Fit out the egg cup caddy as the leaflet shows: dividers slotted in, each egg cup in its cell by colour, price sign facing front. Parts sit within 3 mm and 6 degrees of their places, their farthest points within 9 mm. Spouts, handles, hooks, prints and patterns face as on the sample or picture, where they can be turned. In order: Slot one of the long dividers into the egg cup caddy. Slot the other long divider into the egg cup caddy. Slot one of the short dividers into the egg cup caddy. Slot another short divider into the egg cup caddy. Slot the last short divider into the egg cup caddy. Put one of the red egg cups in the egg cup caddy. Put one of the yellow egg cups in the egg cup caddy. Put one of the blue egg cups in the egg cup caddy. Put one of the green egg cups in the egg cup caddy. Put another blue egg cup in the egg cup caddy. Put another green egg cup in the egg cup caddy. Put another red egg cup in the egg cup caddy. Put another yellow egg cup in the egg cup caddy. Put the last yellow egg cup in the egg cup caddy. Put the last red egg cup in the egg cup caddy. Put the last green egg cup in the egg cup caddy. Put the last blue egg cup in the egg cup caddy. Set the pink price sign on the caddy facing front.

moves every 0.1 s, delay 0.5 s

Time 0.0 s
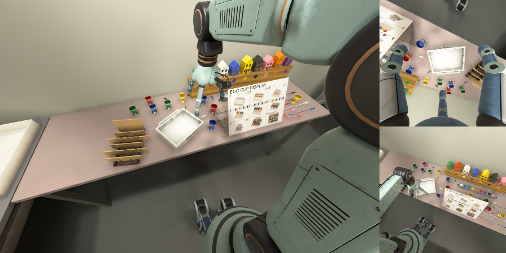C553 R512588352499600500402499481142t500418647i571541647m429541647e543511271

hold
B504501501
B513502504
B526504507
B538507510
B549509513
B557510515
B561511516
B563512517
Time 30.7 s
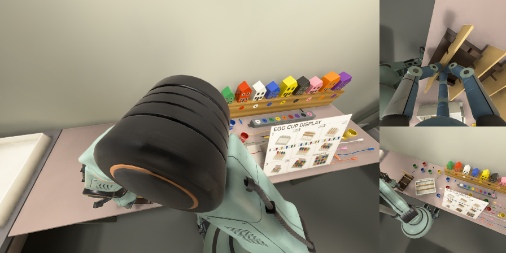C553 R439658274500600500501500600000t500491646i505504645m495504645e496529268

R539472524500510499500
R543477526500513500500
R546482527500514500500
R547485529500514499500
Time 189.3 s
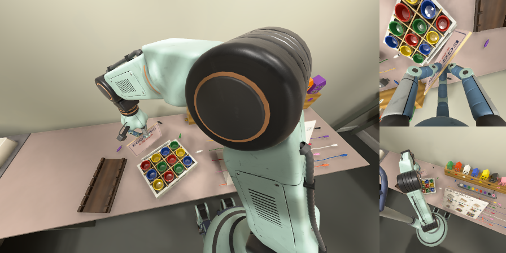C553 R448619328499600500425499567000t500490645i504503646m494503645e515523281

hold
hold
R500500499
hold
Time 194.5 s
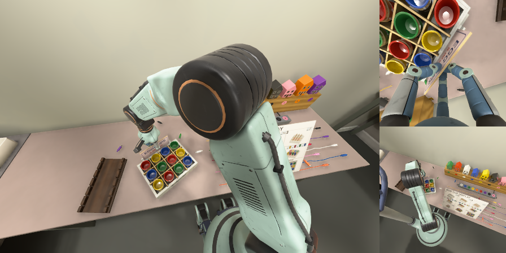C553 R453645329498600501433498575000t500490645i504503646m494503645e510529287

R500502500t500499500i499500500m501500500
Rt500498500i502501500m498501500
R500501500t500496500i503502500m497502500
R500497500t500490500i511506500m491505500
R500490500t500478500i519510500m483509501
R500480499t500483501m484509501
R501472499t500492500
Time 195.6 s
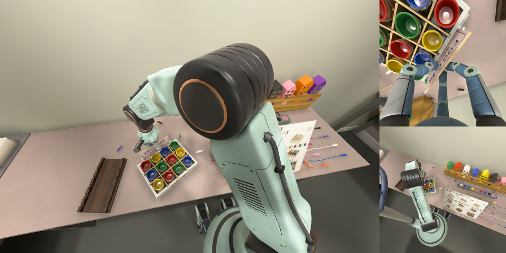C553 R453644329498600501433498575021t500478646i514509646m486509646e511529287

R509487492
R507492494
hold
R501499499
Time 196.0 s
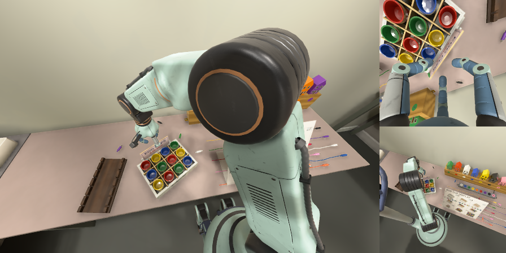C553 R454630328498600501433498575043t500470646i525515646m475515647e516523282

R500500500
hold
hold
hold
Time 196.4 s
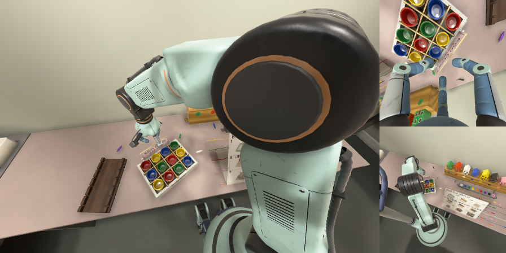C553 R458624324498600501433498575044t500470646i525515646m474515647e521519278

hold
hold
hold
hold
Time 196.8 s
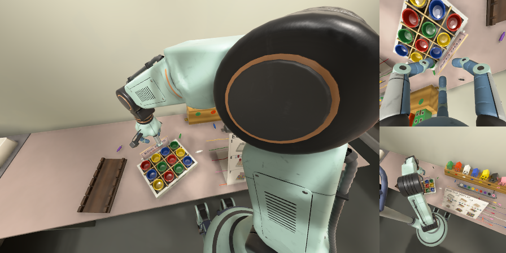C553 R459624324498600501433498575044t500470646i525515646m474515647e521519278

hold
hold
hold
hold
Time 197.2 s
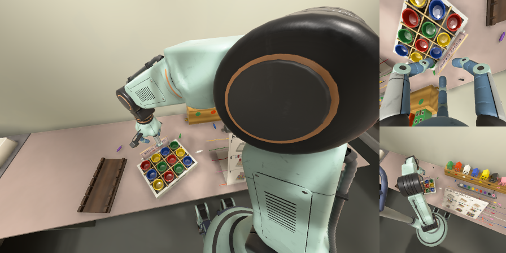C553 R459624324498600501433498575044t500470646i525515646m474515647e521519278

hold
hold
hold
hold
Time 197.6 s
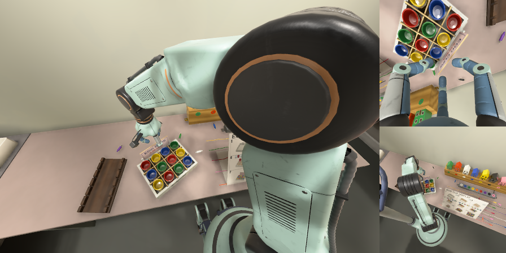C553 R459624324498600501433498575044t500470646i525515646m474515647e521519278

done
